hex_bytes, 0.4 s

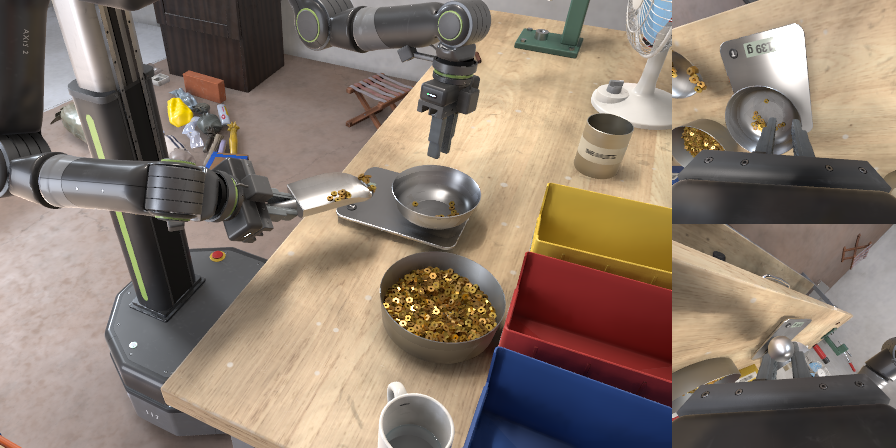R -77 540 687, 59 57 57, -34 -47 81, 17. L 179 523 828, -7 99 -13, 65 14 74, 22. Camera 644, 0 64 77, 100 0 0

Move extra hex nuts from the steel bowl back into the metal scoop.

8038037FE800800800FFC8339488C8906775334C44
